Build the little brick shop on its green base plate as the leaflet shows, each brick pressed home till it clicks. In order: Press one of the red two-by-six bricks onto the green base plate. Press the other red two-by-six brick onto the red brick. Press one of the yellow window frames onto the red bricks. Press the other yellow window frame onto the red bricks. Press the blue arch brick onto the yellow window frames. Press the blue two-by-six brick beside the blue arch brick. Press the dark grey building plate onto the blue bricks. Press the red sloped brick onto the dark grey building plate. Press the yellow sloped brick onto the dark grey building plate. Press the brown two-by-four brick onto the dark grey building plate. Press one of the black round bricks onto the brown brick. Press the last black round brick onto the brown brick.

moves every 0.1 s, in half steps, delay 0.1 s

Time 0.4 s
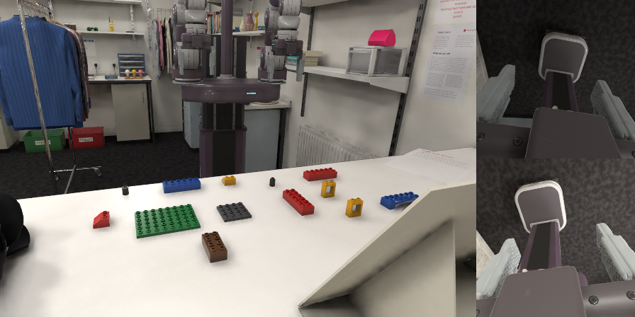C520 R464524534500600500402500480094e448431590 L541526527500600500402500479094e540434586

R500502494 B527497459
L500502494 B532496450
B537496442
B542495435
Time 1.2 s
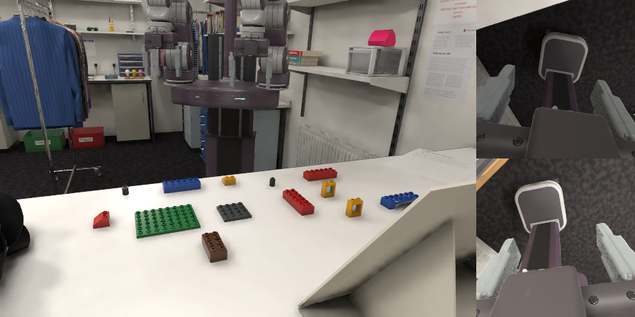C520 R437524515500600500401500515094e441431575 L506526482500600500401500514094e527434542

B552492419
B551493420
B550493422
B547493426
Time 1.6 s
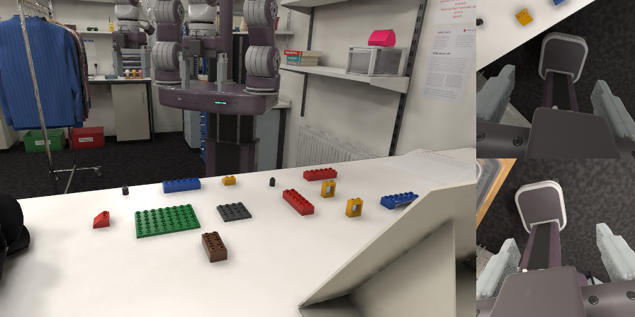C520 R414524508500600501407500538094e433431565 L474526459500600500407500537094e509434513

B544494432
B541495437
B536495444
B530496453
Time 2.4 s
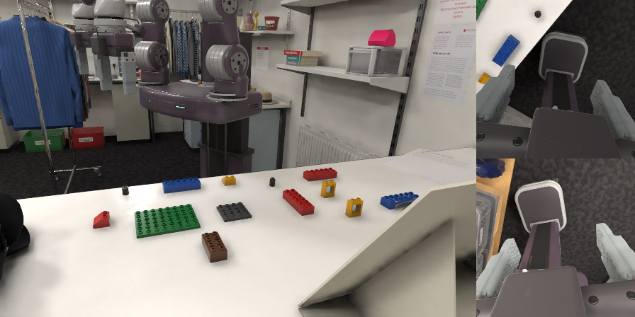C520 R384524508501600500423500564094e419431557 L426526444500600500423500563094e474434482

hold
hold
hold
hold
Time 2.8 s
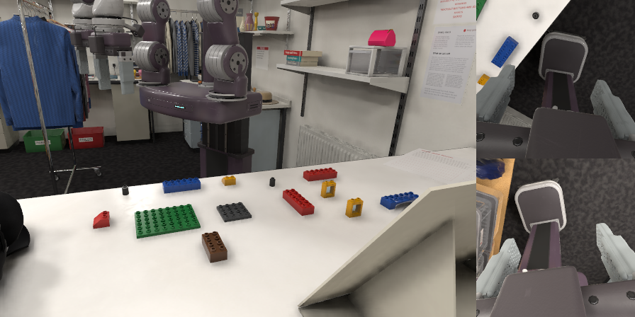C520 R384524508500600500423500564094e418431556 L426526444500600500423500564094e472434481

hold
hold
hold
hold
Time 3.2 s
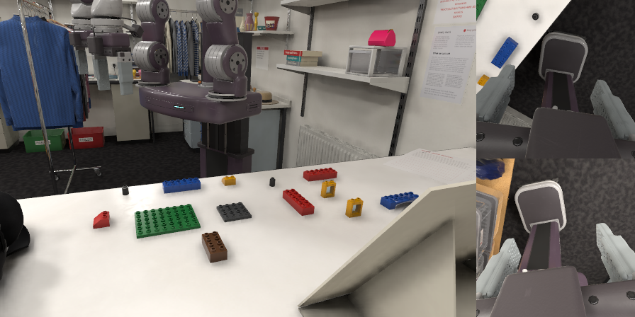C520 R384524508500600501423500564094e418431556 L426526444500600500423500564094e472434481

B497500500
B489501501
B482502501
B484502501
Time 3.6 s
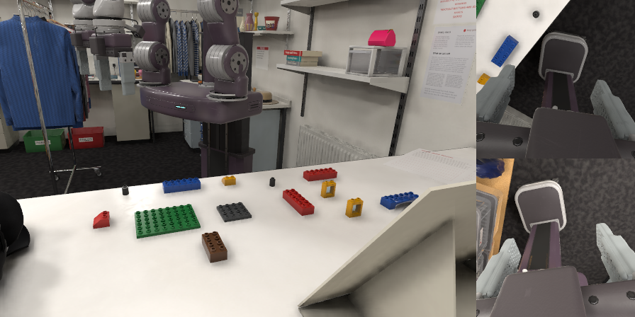C520 R385525509501600501423500564094e419431557 L427527445500600501423500564094e473434483

hold
hold
hold
hold
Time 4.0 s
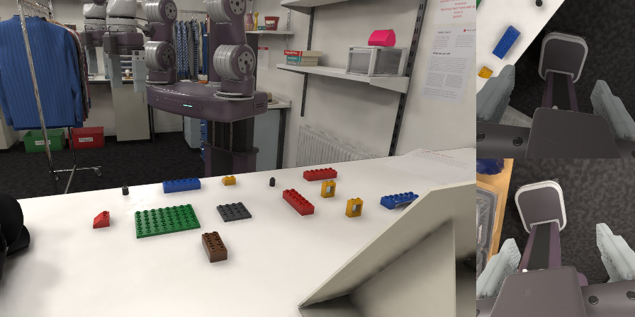C520 R389524513500600500423500564094e422431560 L431526449500600500423500564094e477434486

hold
hold
hold
hold
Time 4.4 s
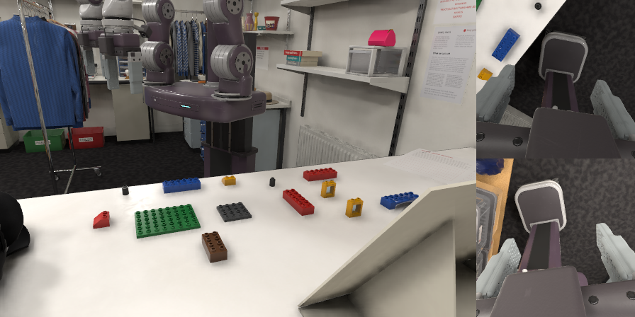C520 R388524512500600500423500564094e422431560 L431526448500600500423500564094e477434486

hold
hold
L515488495
L536480491
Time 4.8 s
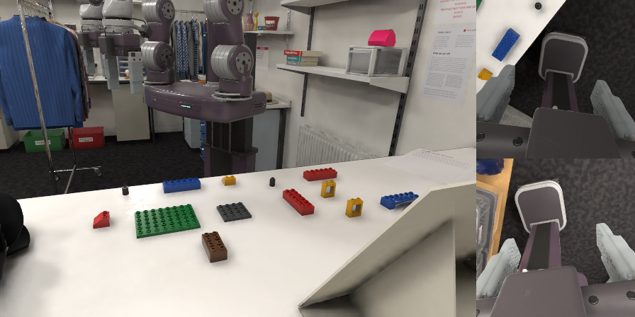C520 R388524512500600500423500564094e422431560 L431526448500600500423500564094e476434485

L562488487500504500500
L579502481500510500500
L592516477500512500500
L598526473499512497500
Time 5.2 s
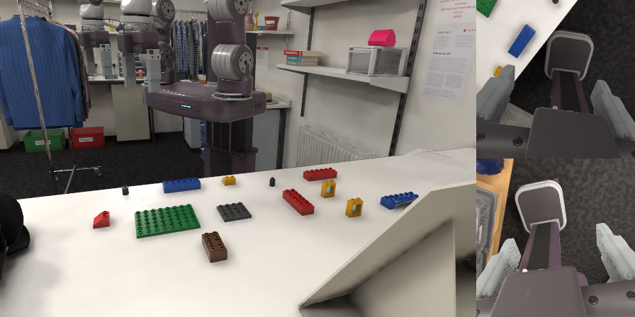C520 R388524512500600500423500564094e422431560 L444525444499600501426499567094e483432488

L602530473499512497500
L602532473499510497500
L601534475499510497500
L601534475499512497500
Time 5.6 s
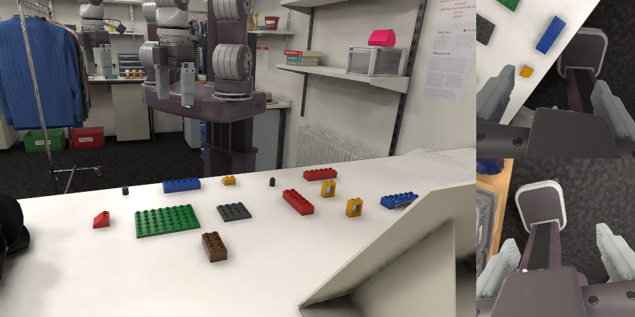C520 R388524512501600500423500564094e422431560 L466532439499600501432499573094e489432488

L600534474499512497500
L600536472499512497500
L602538473499512497500
L600538474499512497500
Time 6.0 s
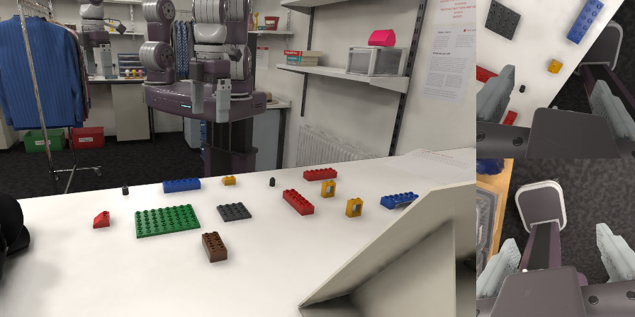C520 R388524512500600500423500564094e422431560 L487539433498600501438498579094e493433482

L600540474497510497500
L598542473497510497500
L595546475500512496500
L594550476500512496500
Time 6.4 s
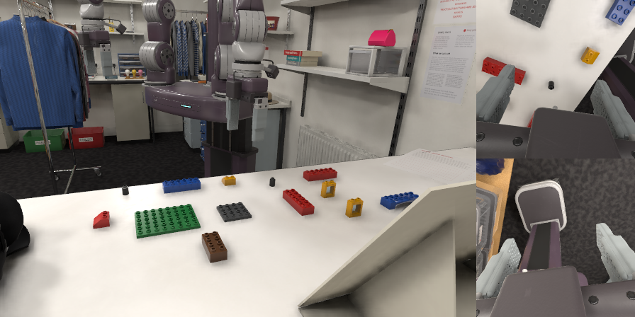C520 R389524512500600500423500564094e422431560 L508548428498600501445499583094e500437472

L592556477499512497500
L587560478499512497500
L578564478499512497500
L570564482497510497500
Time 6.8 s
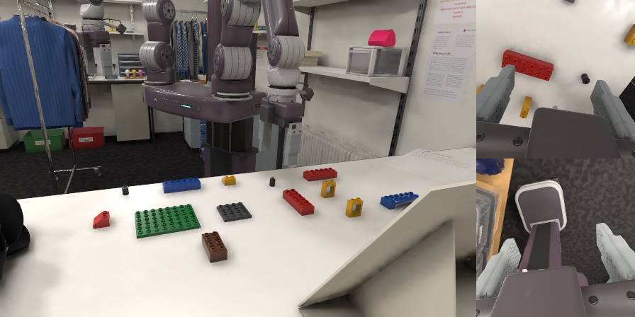C520 R389524512500600500423500564094e422431560 L527561423499600501453499588094e512445461

L557558487497510497500
L543548490499512497500
L529532493499512497500
L519518497499510497500
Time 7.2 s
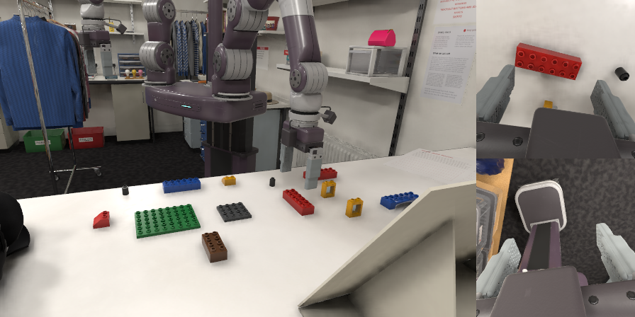C520 R389524512500600500423500564094e422431560 L538572420499600501460499592094e522455452

L509508499
L502502501498502499500
hold
hold
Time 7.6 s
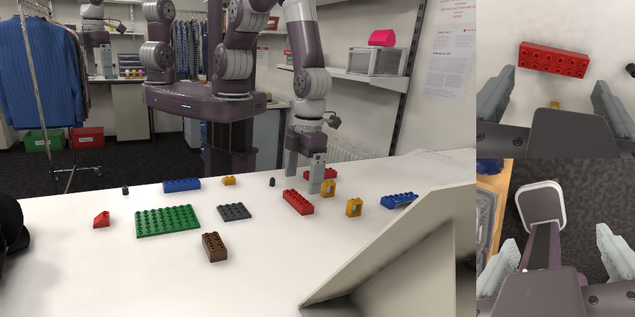C520 R389524512500600500423500564094e422431560 L540574420500600500463500593094e524457451

hold
hold
L497496503
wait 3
L493518495500504500500
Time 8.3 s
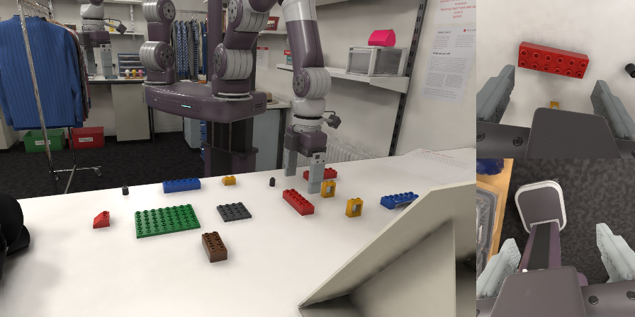C520 R389524512500600501423500564094e422431560 L540574420500600500463500593094e523457451

L489538489500506500500
L492536492
L496522498
L499512502
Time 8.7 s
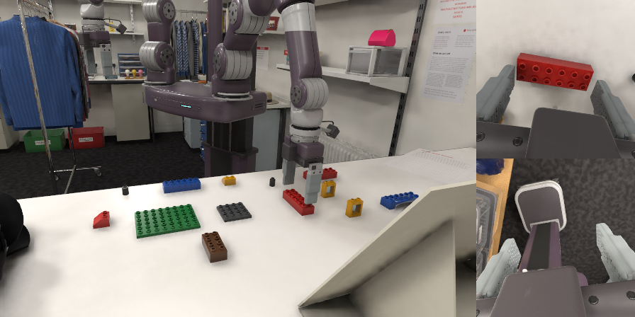C520 R389524512500600500423500564094e422431560 L539580418500600500466500594094e524462447

L498506504
L498502504
L499500502500500500497
L499500502
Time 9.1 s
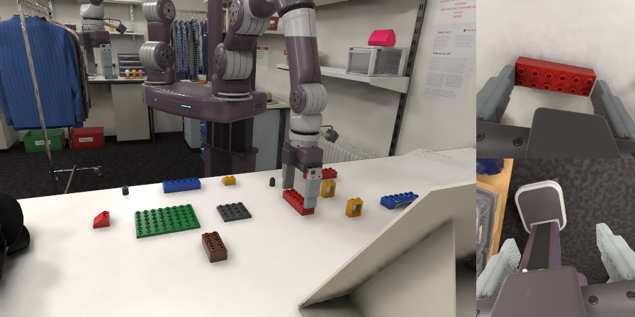C520 R389524512500600500423500564094e422431560 L539582418500600500466500594094e524463446

L499502502
L499500502500500500487
hold
hold
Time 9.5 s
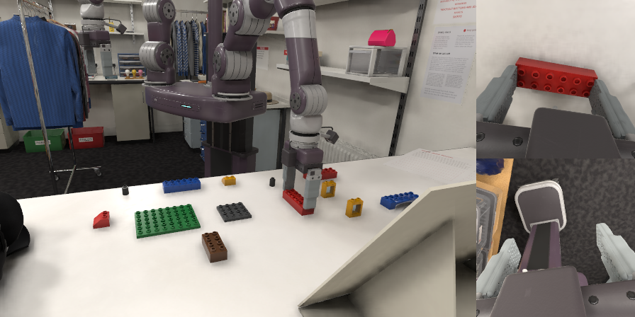C520 R389524512500600501423500564094e422431560 L539583418500600500466500594089e525464446

hold
L486484498
L468472493500498500500
L445472486500488500500
Re500502500 L426480480500474500500e453482487
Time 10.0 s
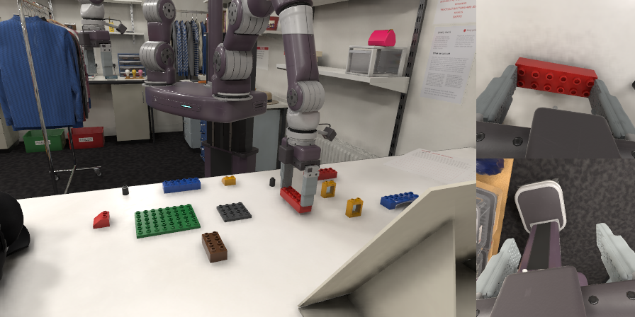C520 R389524512500600501423500564094e422431560 L536580417500600500465500594089e522461447

L417486476500462500500
L415490475500452500500
L417490476499446502500
L417490476499446502500
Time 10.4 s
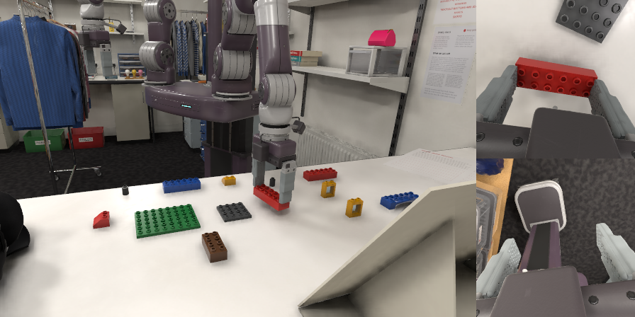C520 R389524512500600501423500564094e422431560 L519577412501600501442500581089e511459444

L417492476499444502500
L415492475499444502500
L415492475499444502500
L417494476499444502500
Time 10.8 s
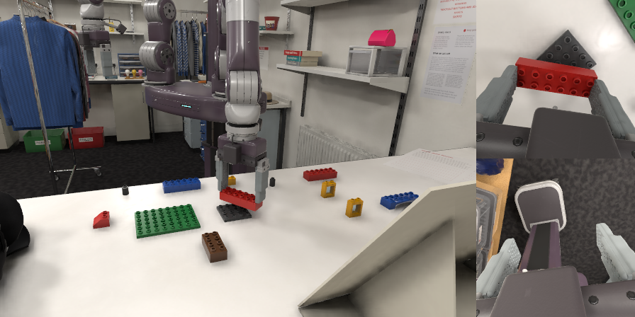C520 R389524512500600501423500564094e422431560 L502576406501600501414500551089e499459442

L417494476497444501500
L417494476497444501500
L415496475499444502500
L417498476499444502500
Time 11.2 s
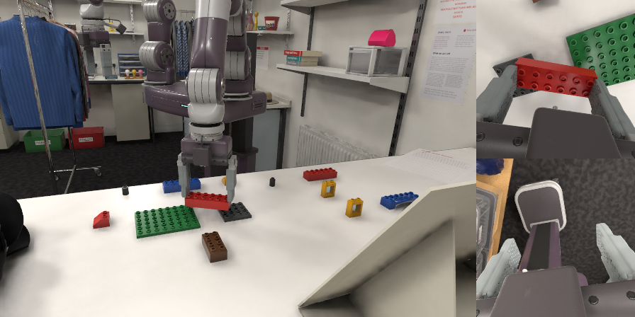C520 R389524512500600501423500564094e422431560 L484575400501600500401501512089e488461440

L426502480499450502500
L440504484499458502500
L460508488499468502500
L478510495499480502500
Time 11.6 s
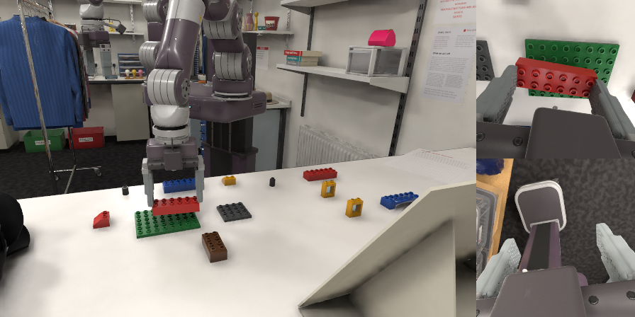C520 R388524512500600501423500564094e422431560 L468575395501600501403501475089e480465438

L492506499
hold
hold
hold
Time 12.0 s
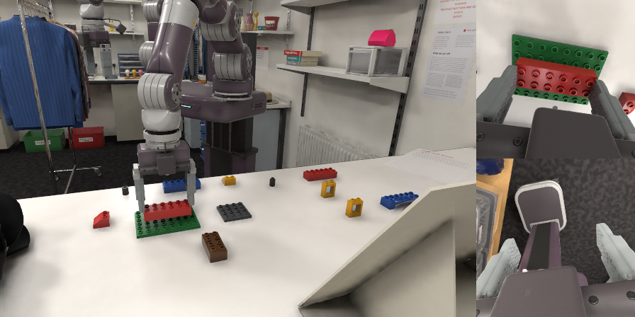C520 R389524512500600500423500564094e422431560 L465577394500600501406500467089e478467437

hold
hold
L501498503
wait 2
L500506500500498500500
L499514497
L499514497
L500508500
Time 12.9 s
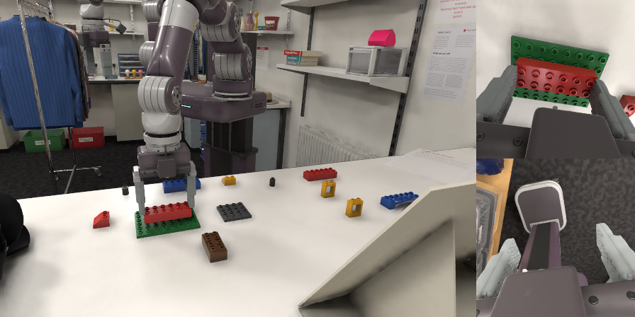C520 R388524512500600500423500564094e422431560 L465578393500600501406500466089e478469436

L501504503
L501502503
L501502503
L501504503
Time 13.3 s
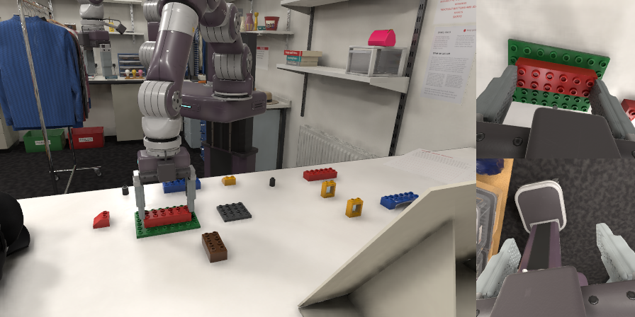C520 R389524512500600501423500564094e422431560 L465580393500600501406500466089e478470436

hold
L499504502500500500500
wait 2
L499500502
L499498502
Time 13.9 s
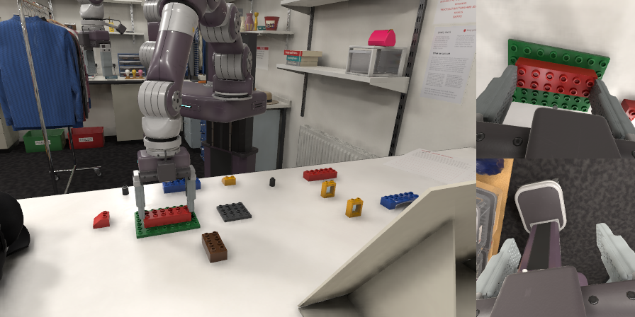C520 R389524512500600500423500564094e422431560 L465580393500600500406500466089e478470436

hold
L501500503
L501502503
L501504503
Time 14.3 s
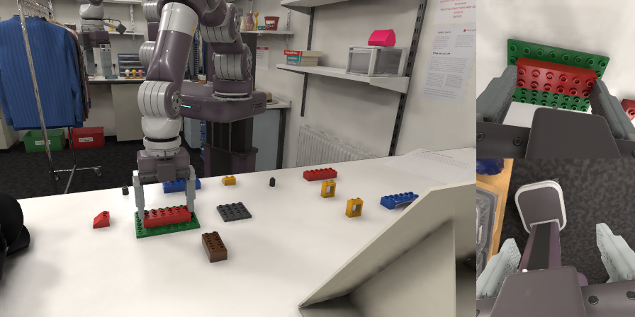C520 R388524512500600501423500564094e422431560 L465580393500600500406500466089e478470436

hold
hold
L501512503501500498500
L501518503502500496500
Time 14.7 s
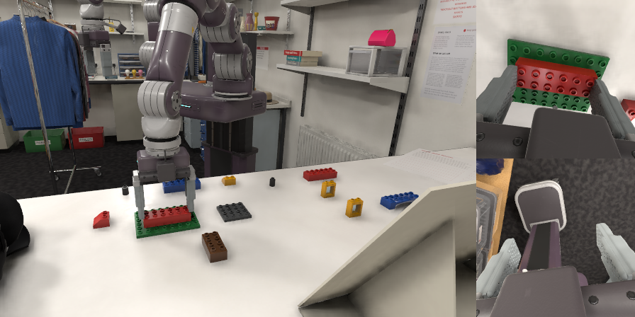C520 R388524512500600500423500564094e422431560 L465580393500600500406500466089e478470436

L501524503502500494500
L501528503
L501528503503500499500
L501528503502500505500
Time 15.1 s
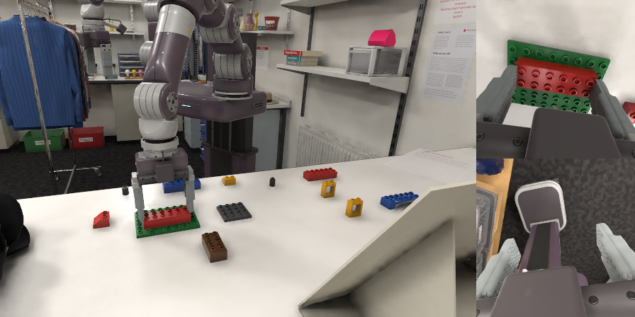C520 R388524512500600500423500564094e422431560 L465581393503600500406502466089e476471435

L501528503
L501528503500500504500
L501526503
hold
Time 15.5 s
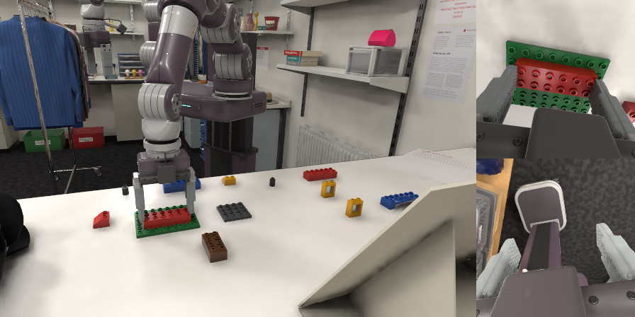C520 R389524513500600500423500564094e422431560 L465581393500600500406500466089e477471435

hold
L501512503
L501498503502500501510
L501496503
hold
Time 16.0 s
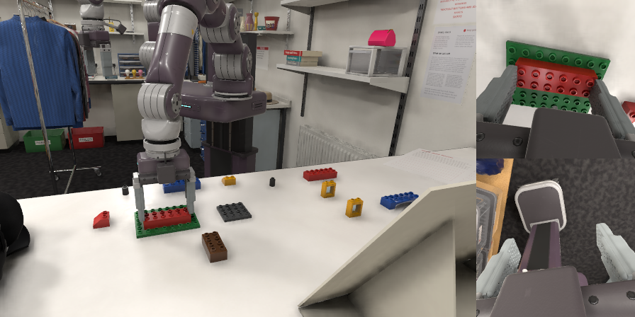C520 R388524512500600500423500564094e422431560 L465581393500600500406500466090e477471436

hold
L500492504
L506478507
L516464513
